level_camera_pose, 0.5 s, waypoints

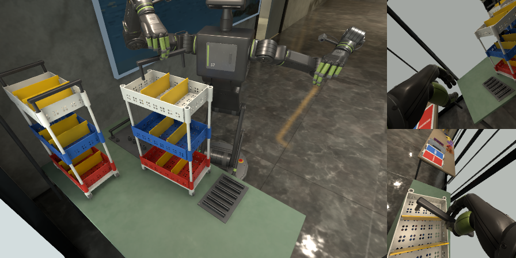R -124 293 779, 0 100 0, 52 0 -85, 12, tips 15 32 124, 23 59 125, 6 59 125, -10 43 56, -22 42 51. L 493 417 773, -28 92 -27, 67 39 64, 16, tips 15 -31 124, 23 -63 125, 7 -62 125, -10 -40 66, -21 -39 60. Base. Camera 1002, -2 64 76, 100 2 0
R469573445500600500552500415012t500500500i500500500m500500500r500500500l500500500 L623604443472592473567539564016t500500500i500500500m500500500r500500500l500500500 B500500500

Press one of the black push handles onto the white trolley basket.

R501584431501600499583499444000t504527490i498486494m500488494r500499500 Li500499500l500500499
